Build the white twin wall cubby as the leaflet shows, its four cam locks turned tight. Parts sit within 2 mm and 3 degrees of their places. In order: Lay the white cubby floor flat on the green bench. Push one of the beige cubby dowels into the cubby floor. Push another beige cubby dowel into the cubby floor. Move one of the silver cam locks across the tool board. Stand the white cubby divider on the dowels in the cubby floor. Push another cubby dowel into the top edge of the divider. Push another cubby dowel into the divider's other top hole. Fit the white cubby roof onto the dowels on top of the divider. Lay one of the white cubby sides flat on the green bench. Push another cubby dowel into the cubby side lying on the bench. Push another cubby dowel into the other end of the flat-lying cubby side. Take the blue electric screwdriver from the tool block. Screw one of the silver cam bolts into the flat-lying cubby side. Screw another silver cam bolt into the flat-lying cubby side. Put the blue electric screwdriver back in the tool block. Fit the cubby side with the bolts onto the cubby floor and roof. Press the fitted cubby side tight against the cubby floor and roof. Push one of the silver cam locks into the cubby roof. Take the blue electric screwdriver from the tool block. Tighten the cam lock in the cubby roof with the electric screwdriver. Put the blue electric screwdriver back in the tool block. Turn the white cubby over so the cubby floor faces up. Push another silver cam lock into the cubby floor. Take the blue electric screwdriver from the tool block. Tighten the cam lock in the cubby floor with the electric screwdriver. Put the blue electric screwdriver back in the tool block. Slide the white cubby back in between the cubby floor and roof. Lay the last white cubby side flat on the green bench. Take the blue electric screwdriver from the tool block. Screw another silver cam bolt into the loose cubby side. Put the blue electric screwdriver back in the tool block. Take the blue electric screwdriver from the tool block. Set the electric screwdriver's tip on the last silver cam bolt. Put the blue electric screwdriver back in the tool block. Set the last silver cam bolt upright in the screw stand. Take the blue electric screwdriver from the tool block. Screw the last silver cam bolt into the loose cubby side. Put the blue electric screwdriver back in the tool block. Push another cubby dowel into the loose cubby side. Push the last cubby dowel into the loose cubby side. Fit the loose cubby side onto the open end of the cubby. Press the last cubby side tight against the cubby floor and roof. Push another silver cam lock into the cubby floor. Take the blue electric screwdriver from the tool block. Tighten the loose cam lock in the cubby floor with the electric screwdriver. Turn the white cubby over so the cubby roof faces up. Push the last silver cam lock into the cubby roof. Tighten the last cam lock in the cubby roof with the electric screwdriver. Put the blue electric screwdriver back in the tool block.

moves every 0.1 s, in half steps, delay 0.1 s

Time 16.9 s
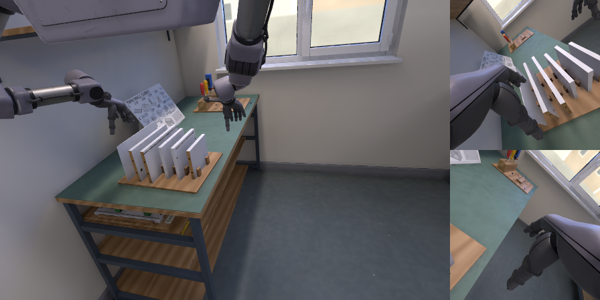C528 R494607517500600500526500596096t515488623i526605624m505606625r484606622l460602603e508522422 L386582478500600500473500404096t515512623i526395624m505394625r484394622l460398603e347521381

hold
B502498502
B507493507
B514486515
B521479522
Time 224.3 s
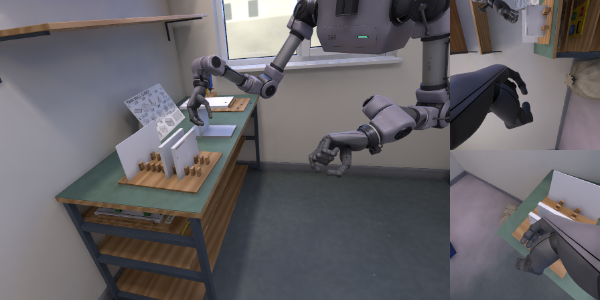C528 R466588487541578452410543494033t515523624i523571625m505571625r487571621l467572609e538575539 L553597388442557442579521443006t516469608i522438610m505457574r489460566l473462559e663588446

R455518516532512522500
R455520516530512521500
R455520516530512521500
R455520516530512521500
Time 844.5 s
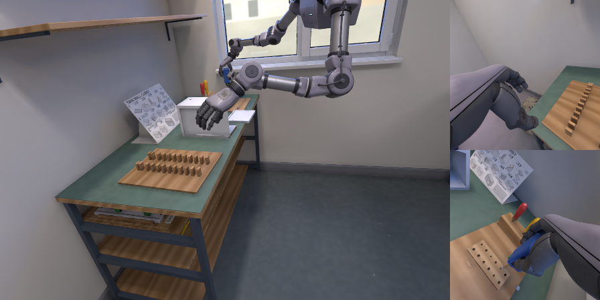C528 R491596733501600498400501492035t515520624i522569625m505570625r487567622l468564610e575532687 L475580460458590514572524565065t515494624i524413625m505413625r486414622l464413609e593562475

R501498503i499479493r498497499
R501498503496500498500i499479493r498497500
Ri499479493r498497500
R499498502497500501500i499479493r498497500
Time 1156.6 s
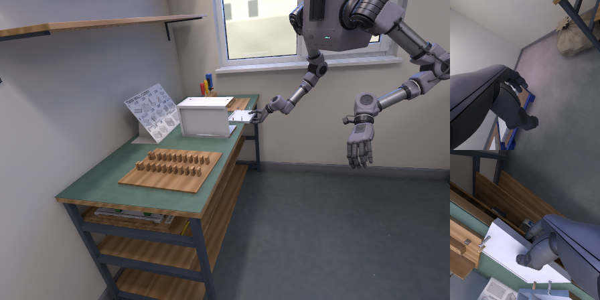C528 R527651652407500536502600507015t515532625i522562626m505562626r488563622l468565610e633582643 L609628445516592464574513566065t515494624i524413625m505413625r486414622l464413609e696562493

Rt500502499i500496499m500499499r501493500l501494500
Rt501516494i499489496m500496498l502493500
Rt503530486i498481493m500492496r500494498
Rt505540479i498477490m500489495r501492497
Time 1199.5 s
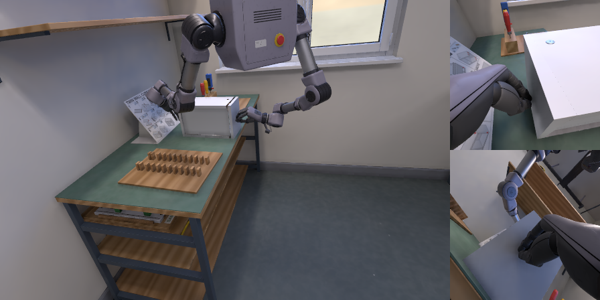C528 R503630585411534530459412478000t514539624i521548625m505548624r489550622l471553609e595586528 L418627612546587484484491402000t515459624i521448626m505450625r489449622l471448610e440581534

R480502507t501503499 L526502494
R476502510 L529502493
R474504511i500503501 L532502491
R473504513 L534502492
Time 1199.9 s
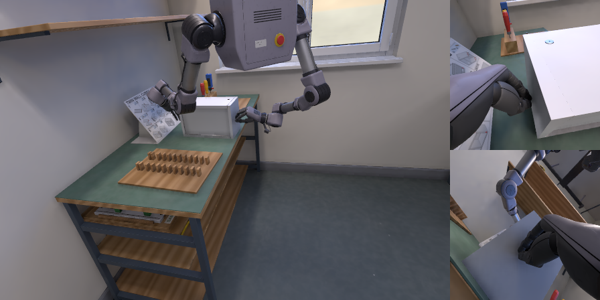C528 R502630585411534530459412478000t514538624i520546624m505546623r489548620l471553609e594586528 L420627612545588485484491402000t515459624i521448626m505450625r489449622l471448610e442583533

Rt501505498
R476506512t501505498
hold
Rt501505498i501506502
hold
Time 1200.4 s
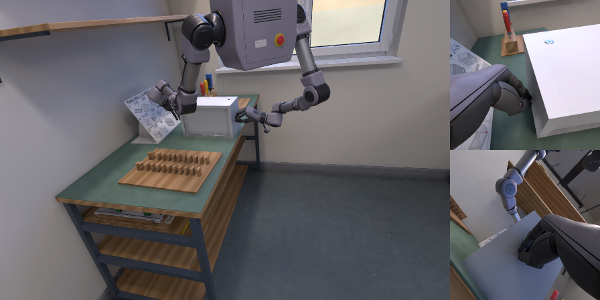C528 R501629585411534531459412478000t514536623i520545623m505545622r489547620l471553609e594586528 L420627612545588485485491402000t515458624i521447626m505450625r489449622l471448610e442583532

hold
Rt500505499i501507503
Rt500504499
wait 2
R487506505 L519506495
R497506503 L509506499
R506506500 L498502504
R515502495 L489502506
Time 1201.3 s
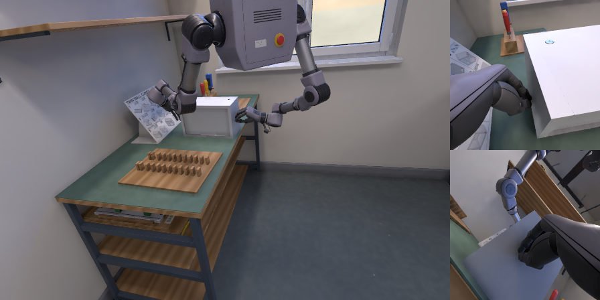C528 R502630585411534531458412478000t513537623i520548624m505547624r489550621l471553609e595586528 L420627612546587484484491402000t515459624i521448626m505450625r489449622l471448610e441582534

R524500490 L477500508
R529500488t500508497i500497498m500499499 L470500509
R528500490t502522490i499488494m500495497 L470500509
R527500492t504533481i498481490m500491495 L472500510
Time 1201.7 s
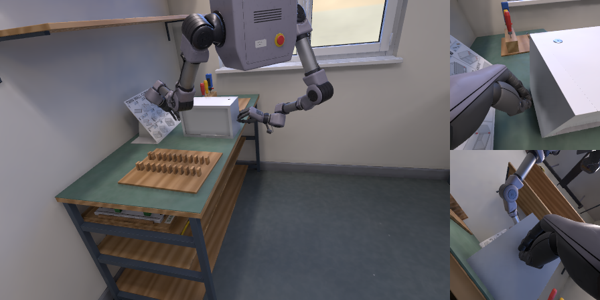C528 R507630583411534530458412478000t514541622i521551625m505549624r489551622l471553609e599584528 L415628614547586484483491402000t515459624i521448626m505450625r489449622l471448610e437578537

R520500493t504526486i499486493m500492496 L480500507
R512500496t502516492i499491496m500494497 L488500504
Rt501506497i500496499m500497499 L495500502
Rt500498500i500500501m500499500
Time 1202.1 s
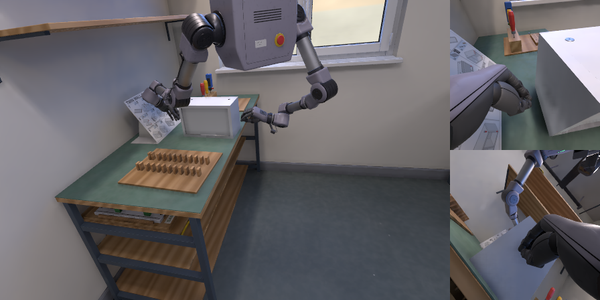C528 R511630582411534530458412478000t513545621i521550624m505550625r489551622l471553609e602583528 L412628615547586484482491402000t515459624i521448626m505450625r489449622l471448610e435576539

R500500500t500495501i500502501m500500501
hold
Ri500501500
Rt500505498i500496498m500498498
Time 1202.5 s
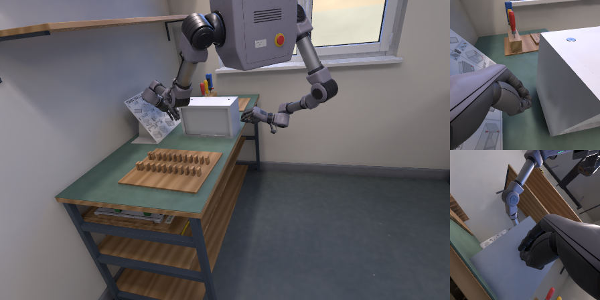C528 R511630582411534530459412478000t513540622i521552625m505550626r489551622l471553609e602583528 L411628615547587484482491402000t515459624i521448626m505450625r489449622l471448610e435576539

Rt502520491i499488495m500494496
Rt504532482i498481490m500490494
Rt500495502i500503502m500501501
Rt498485505i501512504m500499498r500499499
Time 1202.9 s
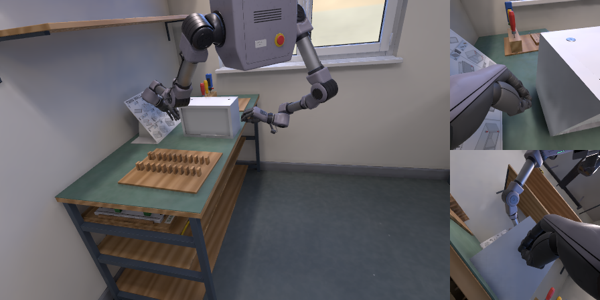C528 R511630582411534530458412478000t512545620i521549625m505551626r489551622l471553609e602583528 L411628615547587484482491402000t515459624i521448626m505450625r489449622l471448610e435576539

Rt497471506i502523505m500491485r501491491l501495498
Rt499456503i504542501m500488466r501483472l503484486
Rt502456498i504543497m500495457r500487455l504480466
Rt504469497i503530496m500503466r499497458l501489458
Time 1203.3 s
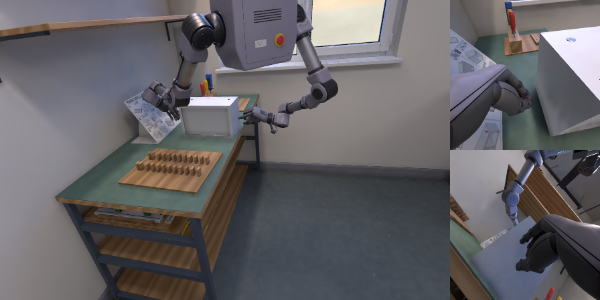C528 R511630582411534530458412478046t511503626i524589629m505539593r490534594l474536594e602583528 L411628615547587484482491402000t515459624i521448626m505450625r489449622l471448610e435576539

Rt503484497i502516496m500505483r499504475l499500467
Rt502493498
Rt501498499m500500498r500502497
R505498498t501501501i500498501r500502497l500502498
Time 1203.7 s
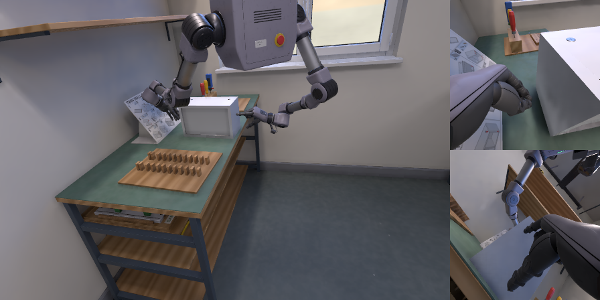C528 R511630582411534530458412478073t514486622i526605625m505544576r489538569l473536561e602583528 L411628615547587484482491402000t515459624i521448626m505450625r489449622l471448610e435576539

R538486487t500505502i499494501
R570474481t500509502i499490501l500501499
R572472499496502494500t500511501i499490500
R551474530496504490500t500510500i499490497
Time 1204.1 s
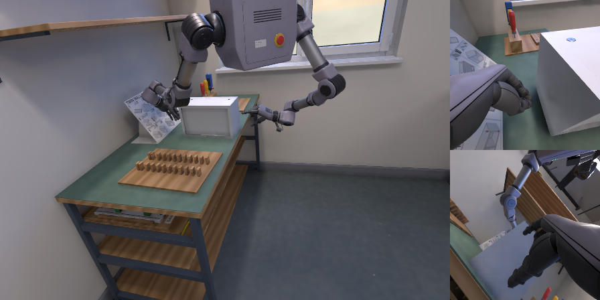C528 R522626580412536530457412479059t515495624i525595626m505544575r489540566l473537560e614577528 L412628615547586484482491402000t515459624i521448626m505450625r489449622l471448610e435576539

R522478563493504484500t500510498i499490493
R505484587491504481500t500510493i499489489
R496486600489506478500t501511489i500490487 L500500500
R491488605490506476500t501511486i500490490
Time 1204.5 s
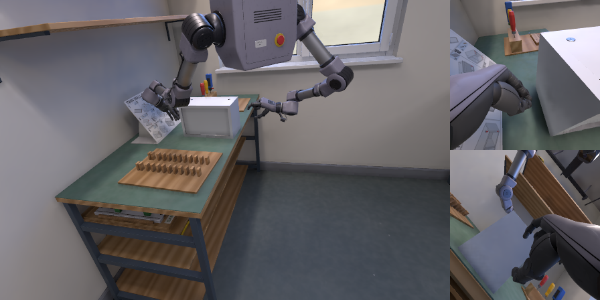C528 R524622597419550530445418486038t515509618i524580615m505544575r489540566l473537560e623574540 L411628615547587484483491402000t515459624i521448626m505450625r489449622l471448610e435576539

R488488608490506476500t500511490i499491495
R488490608490506476500t500510495i499490499
R489490606490508476500t500510498i500495500
R489486610490508476500t500506500i499495500
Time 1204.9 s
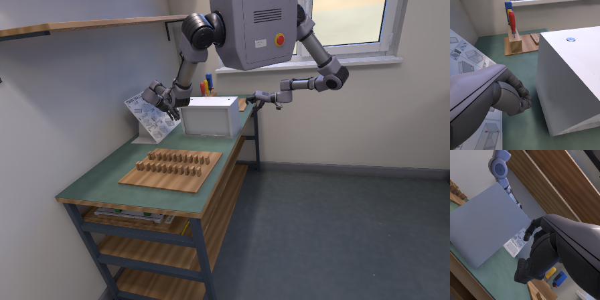C528 R522621620430565528431428494020t515521609i523569610m505544575r489540566l473537560e622577553 L411628615547587484483491402000t515459624i521448626m505450625r489449622l471448610e435576539

R487488609490508476500t500503500
R487488609491508475500
R487490609491508475500t500501500
R490490608491508475500t500502500
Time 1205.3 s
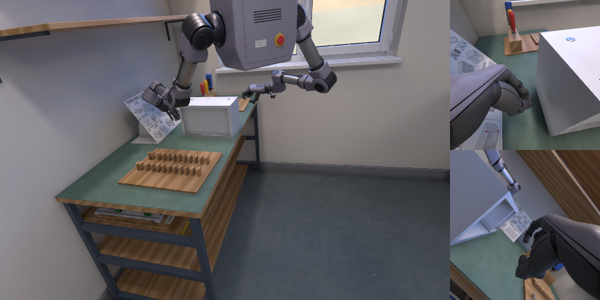C528 R520619643443578526419441502015t515525609i523566610m505544575r489540566l473537560e611584565 L411628615547587484483491402000t515459624i521448626m505450625r489449622l471448610e435576539

R490490608488506476500t500502498i499496498m500500499r500500499l500500499
R488490601490506476500t500500499i500500499r500501500
R492494566493506484500t500501500i500501500r500501500
Rt500500501i500502501r500500501
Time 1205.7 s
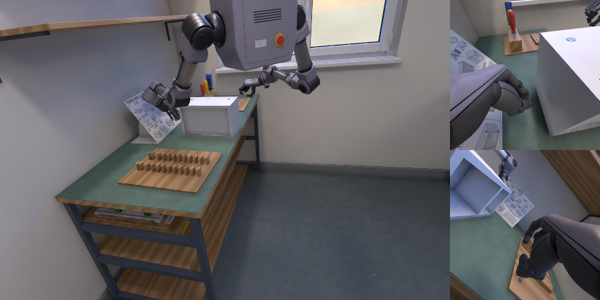C528 R518617662456587522412454509013t516526608i523565609m505544574r489540566l473537559e598586580 L411627616547587484483491402000t515459624i521448626m505450625r489449622l471448610e435576539

Rm500500501l500500501
Lt500497499
hold
hold
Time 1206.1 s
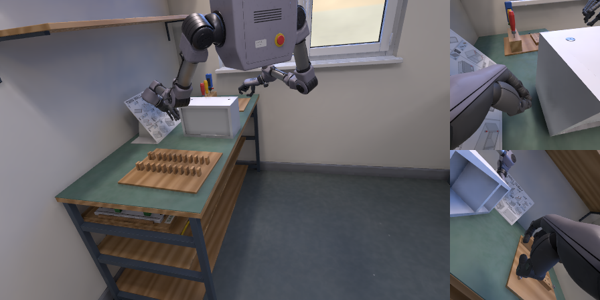C528 R519617662457588522411454509013t516526609i523566609m505544575r489540567l473537560e597587580 L411628615547587484482491402000t515459624i521448626m505450625r489449622l471448610e435576539

R500500500r500500499 B500498503
B501493510
B503486522
B505479533
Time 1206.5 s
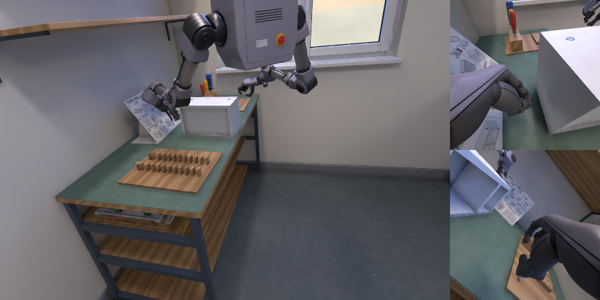C528 R516617663457588521411454507013t515526609i523566609m505544575r489540566l473537560e598587583 L411628613548587485486491401000t515459624i521448626m505450625r489449622l471448610e436576538

B506472545
B507466554
B509461563
B510457568
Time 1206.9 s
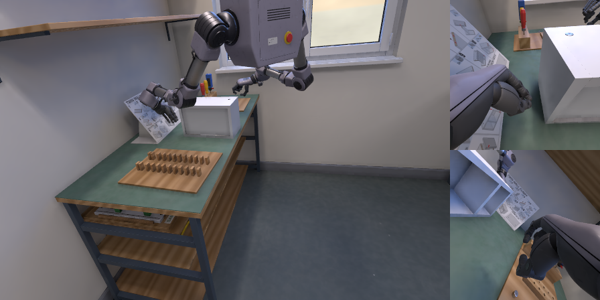C528 R505617670454588514411455493013t515526609i523566609m505544575r489540566l473537560e597587603 L408628604550587493501491400000t515459624i521449626m505450625r489449622l471448610e445576534

B511453574
B512452576
B512451579
B512450581
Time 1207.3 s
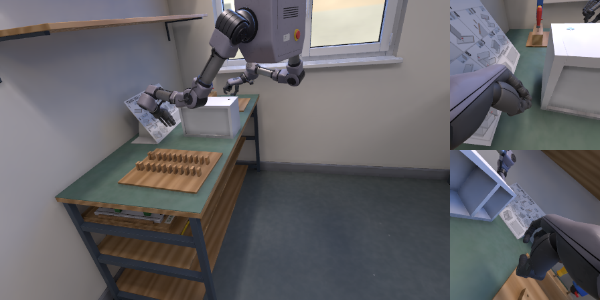C528 R487617676452588503415455473013t516526609i523566609m505544575r489540566l473537560e592587632 L407628590550587504523491403000t515459624i521449626m505450625r489449622l471448610e459576530

B512451579
B511455572
B510458568
B509462560
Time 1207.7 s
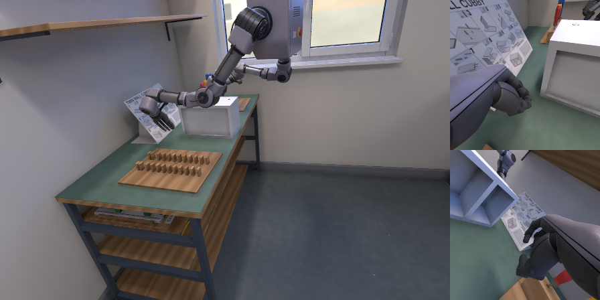C528 R467617678452588493423455455013t516526609i523566609m505544575r489540566l473537560e580587658 L409628577548587515544491411000t515459624i521449626m505450625r489449622l471448610e473576529

B508467553
B506473543
B504479534
B502487521
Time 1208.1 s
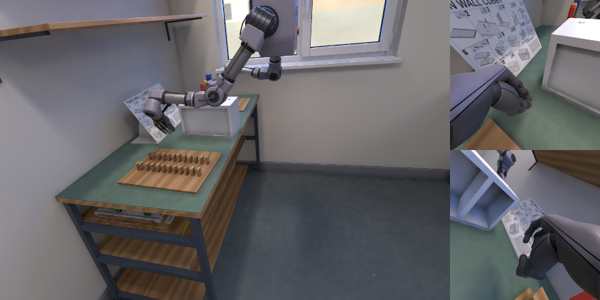C528 R456617677454588486430455445013t515526609i523566609m505544575r489540566l473537560e570587673 L412628569545587522556491418000t515459624i521449626m505450625r489449622l471448610e481576530

B501494509
hold
hold
hold
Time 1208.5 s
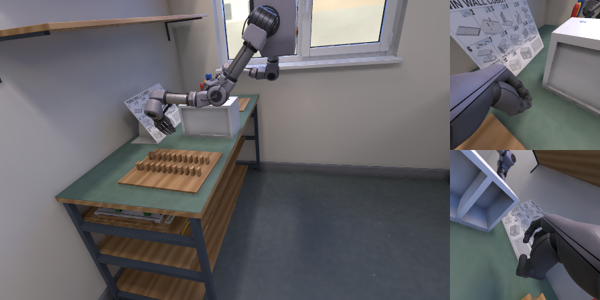C528 R454617677454588485431454444013t516526609i523566609m505544575r489540566l473537560e568587675 L412628568545587522557491419000t515459624i521449626m505450625r489449622l471448610e482576531

hold
hold
R512506522497514497500
R525512545495530491500
R533516557494536489500
